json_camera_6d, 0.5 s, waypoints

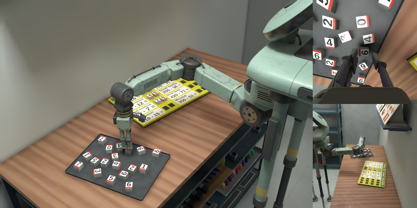R -121 158 1469, 5 82 57, 12 -57 81, 40. Base. Camera 1025, -4 -82 -57
{"arm": {"position": [-0.121, 0.158, 1.469], "rotation": [-0.991, -0.033, 0.127, 0.122, -0.575, 0.809], "gripper": 0.040}, "base": [0.000, 0.000, 0.000]}

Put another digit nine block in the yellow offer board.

{"arm": {"position": [-0.121, 0.182, 1.482], "rotation": [-0.991, -0.040, 0.128, 0.128, -0.569, 0.812], "gripper": 0.040}, "base": [0.000, 0.000, 0.000]}
